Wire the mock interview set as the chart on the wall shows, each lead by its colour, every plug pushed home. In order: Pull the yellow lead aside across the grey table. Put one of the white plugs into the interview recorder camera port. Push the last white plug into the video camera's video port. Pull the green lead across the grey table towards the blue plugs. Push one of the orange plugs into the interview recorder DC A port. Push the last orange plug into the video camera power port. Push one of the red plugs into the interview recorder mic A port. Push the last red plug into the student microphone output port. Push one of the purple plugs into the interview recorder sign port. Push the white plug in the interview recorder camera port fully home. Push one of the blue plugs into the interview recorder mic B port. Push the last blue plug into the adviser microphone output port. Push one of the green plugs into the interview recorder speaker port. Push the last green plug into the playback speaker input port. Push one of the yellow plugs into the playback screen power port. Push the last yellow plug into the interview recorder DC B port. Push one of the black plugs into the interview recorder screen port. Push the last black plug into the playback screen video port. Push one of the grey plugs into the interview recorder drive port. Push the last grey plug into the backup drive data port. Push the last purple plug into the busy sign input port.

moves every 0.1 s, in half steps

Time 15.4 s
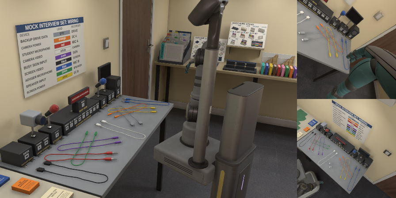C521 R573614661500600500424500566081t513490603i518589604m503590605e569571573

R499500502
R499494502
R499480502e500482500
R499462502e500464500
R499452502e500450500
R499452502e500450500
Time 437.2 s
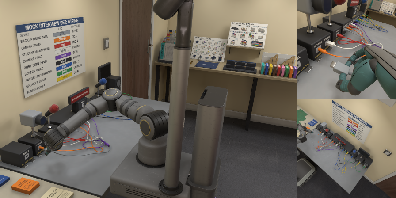C521 R393680534449584517532500595008t514524591i516552592m505538552e465618552

hold
hold
R486512502
R468528503499502497500
R446546504498502495500
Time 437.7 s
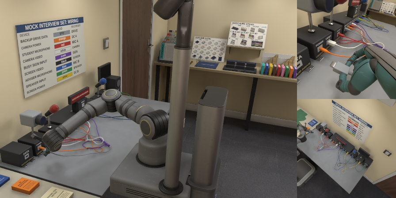C521 R391682534449584518532500595008t514524591i516552592m505538552e463620551

R435554503498502495500t501509496i501490494
R434552505499502497500t502511495i502488493
R437540509499502497500t502513494i502487492
R445524510t502515493i503485491
R456510511t502517492i503484490
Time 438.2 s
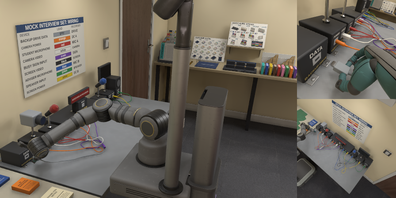C521 R378692535452586518534500594008t515524591i515552592m505538552e455627540

R474502508t502518490i504482488
hold
Rt501515493i503486492
Rt500510496i502490495
Rt499508496i501491495
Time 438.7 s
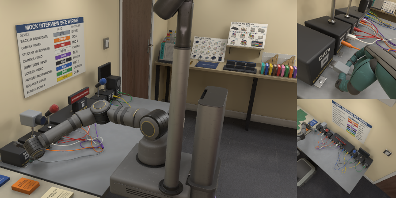C521 R373693536452586517534500594008t516524591i515551592m505538552e454628538

Ri502491495
hold
hold
hold
hold
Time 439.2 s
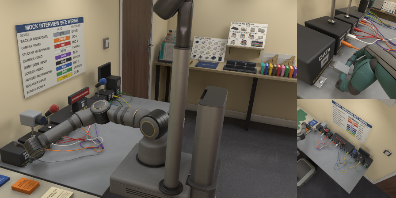C521 R373693536452586517534500594008t515524591i515552592m505538552e454628538

hold
hold
R494498504497500497500
R489498506495500491500
R484498506492500488500
R484498506492498488500
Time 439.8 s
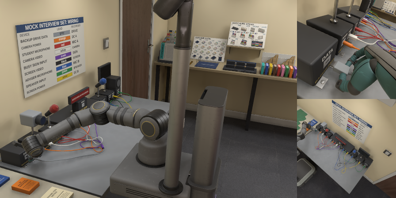C521 R372693537456589515534501594008t515524591i515552592m505538552e453628536

R486498507
R490498507
R491498505
R492498503
R494498504
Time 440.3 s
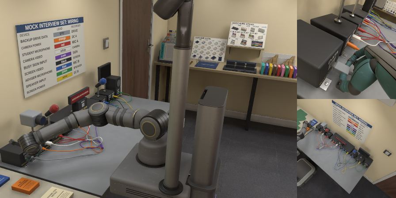C521 R370693538459590513533502594008t514524591i515552592m505538552e452629534

Rt502510496i502489494
Rt502512495i502487492
Rt503513494i502485491
Rt503515493i503484490
Rt504517492i504482489
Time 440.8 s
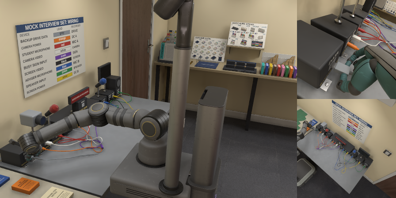C521 R369692538459590513533502594008t513524590i516552592m505538552e452629534

Rt504518491i503482488
Ri504482488
hold
hold
hold
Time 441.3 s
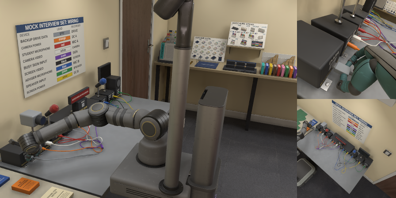C521 R369692538459590513533502594008t513524591i515552592m505538552e452629534

R500502504
R503504508
R502506510
R502506510
R500502504
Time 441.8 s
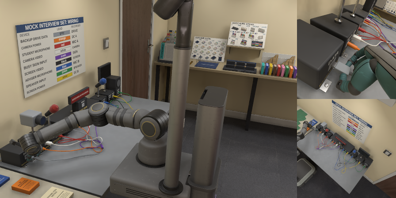C521 R370693539459590513533502594008t514524591i515552592m505538552e453629534

R499496502
R498492499
R498492499
R497496501
R498500504
